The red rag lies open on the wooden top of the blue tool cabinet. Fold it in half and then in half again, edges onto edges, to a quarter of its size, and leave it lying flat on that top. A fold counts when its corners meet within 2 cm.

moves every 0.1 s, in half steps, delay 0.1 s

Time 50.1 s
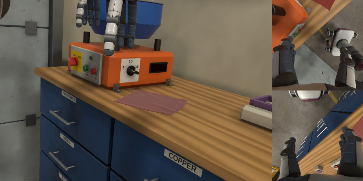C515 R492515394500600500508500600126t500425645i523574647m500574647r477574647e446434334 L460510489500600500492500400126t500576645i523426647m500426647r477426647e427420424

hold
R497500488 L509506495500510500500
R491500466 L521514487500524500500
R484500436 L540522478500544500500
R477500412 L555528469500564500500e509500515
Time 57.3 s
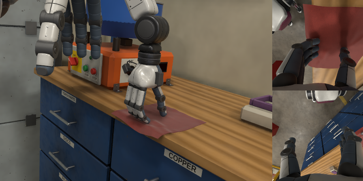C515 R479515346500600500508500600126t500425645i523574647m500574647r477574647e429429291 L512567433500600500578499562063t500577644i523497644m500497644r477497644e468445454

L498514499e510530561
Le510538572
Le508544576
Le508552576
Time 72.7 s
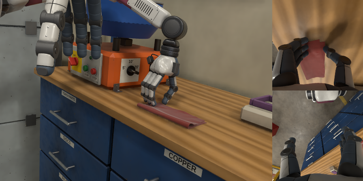C515 R479515346500600500508500600126t500425645i523574647m500574647r477574647e429429291 L526565472490599494585511552042t500525645i523466646m500466647r477466647e463475499

Lt500505502
Lt500506502i500509500m500510500r500508500
Lt500506502i500510500m500511500r500510500
Lt500507502i500510500m500511500r500510500
Li500507500m500507500r500508500
hold
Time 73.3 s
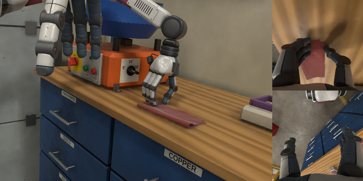C515 R479515346500600500508500600126t500425645i523574647m500574647r477574647e429429291 L526565472490599494585511552033t500526645i523475647m500475647r477474647e463474499

L500508500t500507501
hold
Lt500506501
hold
Lt500505501
Lt500504501
hold
Lt500503501
R502500501 L500508500500500500500t500503502
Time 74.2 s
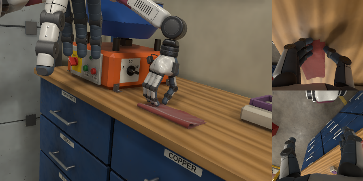C515 R479515346500600500508500600126t500425645i523574647m500574647r477574647e429429291 L526565472490599494585511552029t500526644i523479646m500479647r477478647e463474499

L500506500502500496500
L498506499503500493500t500503502
L499504497506500492500
L499504497505500493500
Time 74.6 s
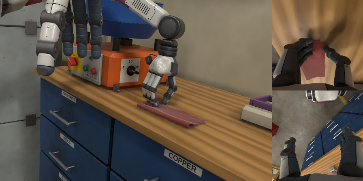C515 R479515347500600500508500600126t500425645i523574647m500574647r477574647e429429291 L525565472495600496585507552029t500526645i523479646m500479647r477478647e462473499

L501504498502500496500
L500502500t500503500
Lt500502499
L499502502500500500500
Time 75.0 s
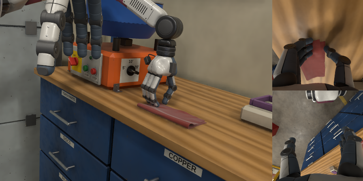C515 R479515347500600500508500600126t500425645i523574647m500574647r477574647e429429291 L525566472497600498585503552031t500528645i523479646m500479647r477478647e461472500

L500502500t500500498
L500502500t500499499i500508500m500508500r500509500
Li500507501m500508501r500507501
Lt500499501i500507501m500508501r500507501
Li500508500m500508500r500509500
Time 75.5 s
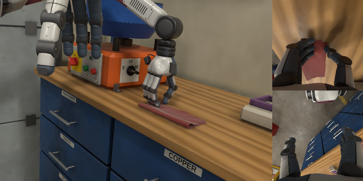C515 R479515346500600500508500600126t500425645i523574647m500574647r477574647e429429291 L525566472497600498585503552025t500527644i523484647m500485647r477484647e461472500

Li500507499
hold
hold
hold
